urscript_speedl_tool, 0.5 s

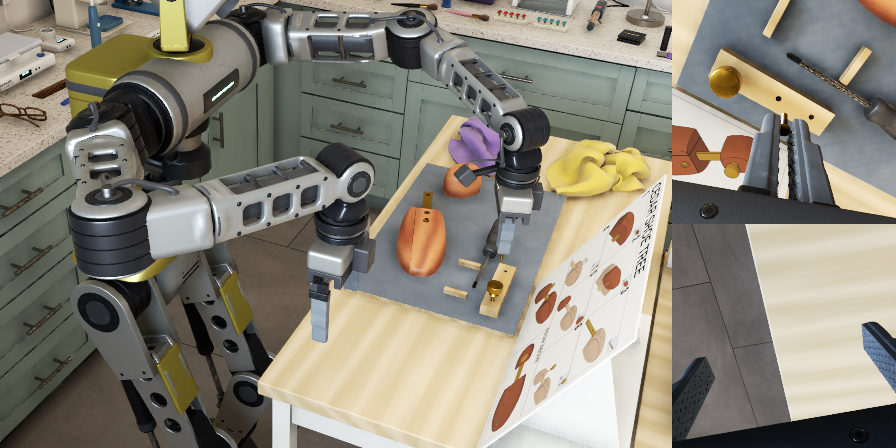R 30 716 895, 0 100 0, 35 0 94, 110. L 309 770 1140, 0 100 -1, 9 1 100, 8. Base. Camera 876, 2 55 84, 100 -4 0

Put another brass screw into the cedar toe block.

speedl(in_tool([0.000, 0.000, 0.000, 0.00, 0.00, 0.00]), a=5) # right
rq_move(0) # right
speedl(in_tool([0.104, 0.142, -0.032, -0.01, 0.00, -1.50]), a=5) # left
rq_move(238) # left
set_base([0.000, 0.000, 0.000])
